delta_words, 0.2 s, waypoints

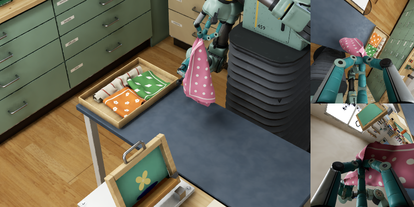R 72 1135 1414, -18 -28 -94, 96 15 -23, 0, tips 0 -8 143, 7 4 143, -6 1 141. L 115 930 1383, -39 92 3, -89 -37 -27, 0, tips 0 9 145, 6 -3 142, -5 -4 143. Base. Camera 1324, -3 66 75, 100 5 0

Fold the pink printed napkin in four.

R up 2t500509495i487493492m511496494 L right 0t500488493i488507492m512508492 B500500500
